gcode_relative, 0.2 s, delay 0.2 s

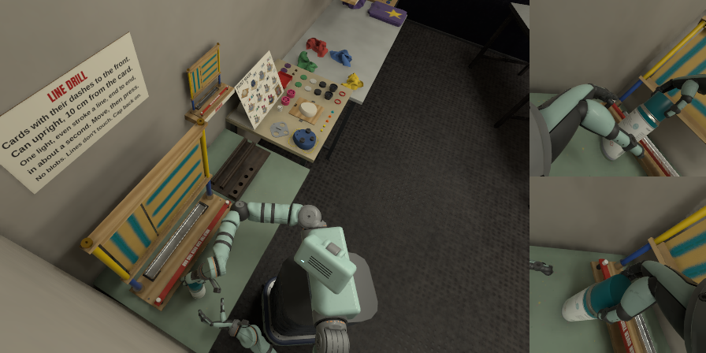R 589 -16 189, -1 -3 -100, 100 5 -1, 56, tips 13 6 105, 17 75 105, 3 75 105. L 522 68 126, 41 -91 5, -91 -41 2, 81, tips 13 11 103, 18 -89 104, 4 -90 105. Base. Camera 446 288 1481, -12 -53 -84, -99 7 10

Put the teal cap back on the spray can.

T1 G91 G1 X0.0 Y0.0 Z0.0 A0.0 B0.0 C0.0 S80.6
T1 M100 (thumb) 0.0 -1.5 0.3
T1 M100 (index) 0.0 1.6 0.1
T1 M100 (middle) 0.0 1.8 0.0
